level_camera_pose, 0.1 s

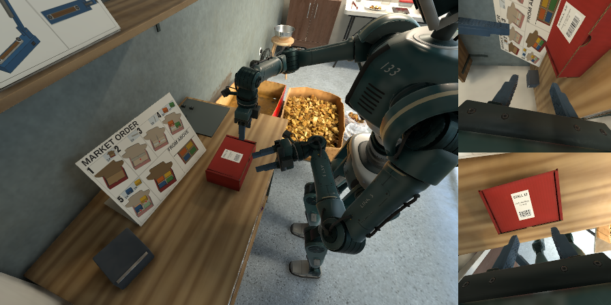R 55 549 611, 0 100 1, 37 0 93, 60. L 96 601 502, -96 24 -14, 25 96 -10, 60. Base. Camera 752, 0 74 67, 100 1 0
R514637403500600501537500593060 L524650375404524486525596490060 B500500500

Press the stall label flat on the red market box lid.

done
